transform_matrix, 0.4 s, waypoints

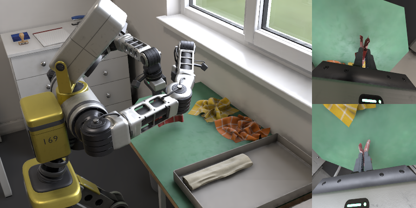R 482 84 135, -12 6 -99, -1 -100 -6, 4. L 380 84 137, 12 6 -99, 1 100 6, 10. Base. Camera -151 -1078 875, 35 79 -50, 90 -44 -5
right matrix: 0.993 -0.006 -0.117 0.482 0.001 -0.998 0.059 0.084 -0.117 -0.058 -0.991 0.135; gripper: 0.004
left matrix: -0.993 0.007 0.121 0.380 0.015 0.998 0.061 0.084 -0.120 0.062 -0.991 0.137; gripper: 0.010
base: 0.000 0.000 0.000

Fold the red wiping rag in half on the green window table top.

right matrix: 0.991 -0.001 -0.136 0.483 0.043 -0.946 0.320 0.067 -0.129 -0.323 -0.938 0.125; gripper: 0.006
left matrix: -0.990 0.003 0.138 0.379 0.047 0.946 0.322 0.067 -0.129 0.325 -0.937 0.126; gripper: 0.005
